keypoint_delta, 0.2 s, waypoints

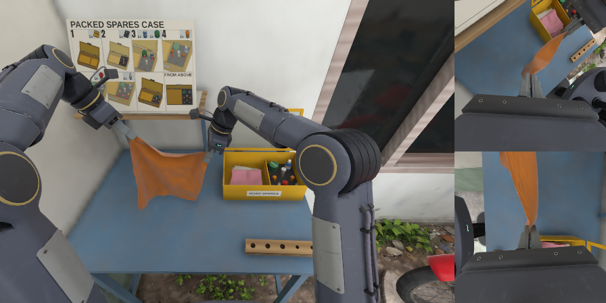R -70 448 472, -39 92 -6, -7 3 100, 2. L -282 336 453, 39 90 18, 69 -16 -71, 2. Base. Head 0 41. Camera 697, 0 66 75, 100 0 0

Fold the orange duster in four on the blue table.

R483471508534512512536511503 L473519525511497479517496494 B500500500
